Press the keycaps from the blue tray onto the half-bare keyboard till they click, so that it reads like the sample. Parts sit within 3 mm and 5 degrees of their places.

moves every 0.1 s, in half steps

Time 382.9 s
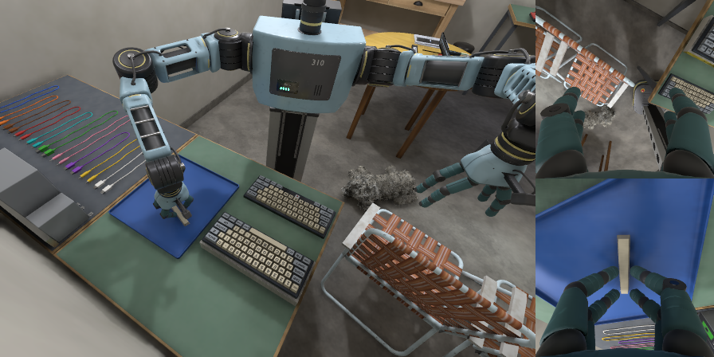C551 R436665349483597519426500433014t518485631i519515631m481515631r481485631e416588405 L602603319500600500401500513112t519566631i519434631m481434631r481566631e639567384

hold
R502500503
hold
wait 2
R490506514
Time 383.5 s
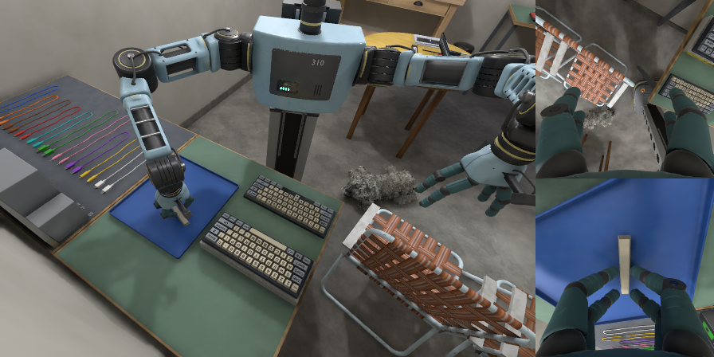C551 R436666349483597519426500433014t518485631i519515631m481515631r481485631e416588405 L602603319500600500401500513112t519566631i519434631m481434631r481566631e639567384

R481512523
R477516528
R482514525500498500500
R491510515
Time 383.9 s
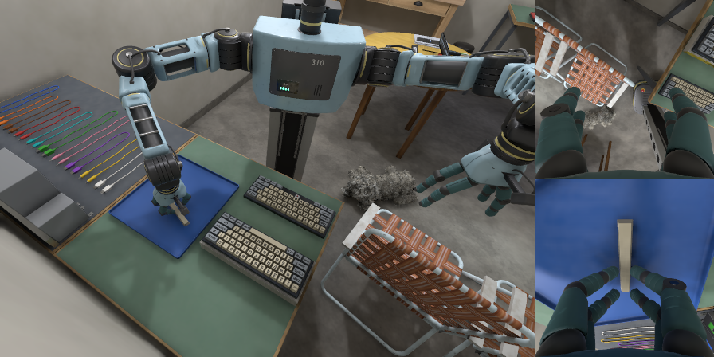C551 R433668353483597519426500433014t518485631i519515631m481515631r481485631e413589409 L602603320500600500401500513112t519566631i519434631m481434631r481566631e639567384

R495506508t500504500i500495500m500496500r500504500
R499504503
R499504503t500504500i500495500m500495500r500504500
Rt500504500i500495500m500495500r500504500
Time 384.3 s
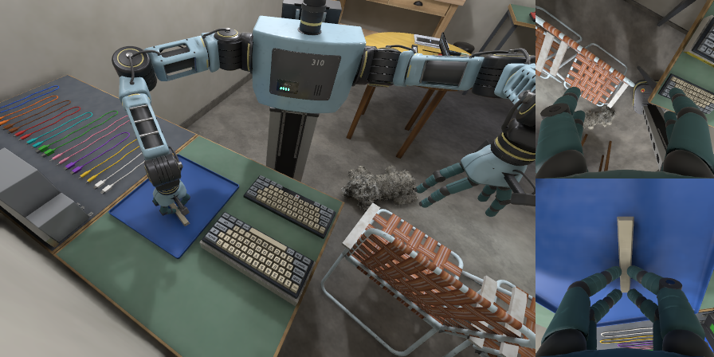C551 R433669354483597519426500432005t518489631i519510631m481511631r481489631e413589409 L602603319500600500401500513112t519566631i519434631m481434631r481566631e639567384

Rt500504500i500495500m500495500r500504500
Rt500504500i500495500m500495500r500504500
Rt500505500m500496500r500504500
Rt501500500m500497500r500504500
Rt500505498i500491496m500492497r500507497
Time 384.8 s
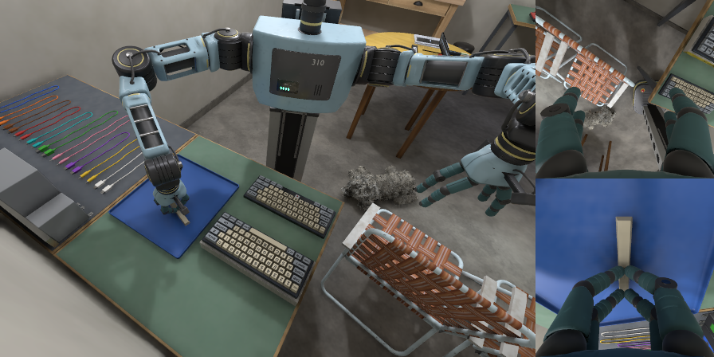C551 R433669354483597519426500432000t518492631i519507632m481506631r481492631e413589409 L602603319500600500401500513112t519566631i519434631m481434631r481566631e639567384

R500496500t500510494i500482490m500484491r500516491
R502490503t500515491i500476485m500477485r500522486
R513480513t500515492m500478486r500521487
R530470526500498500500t500510495i500483491m500485492r500514492
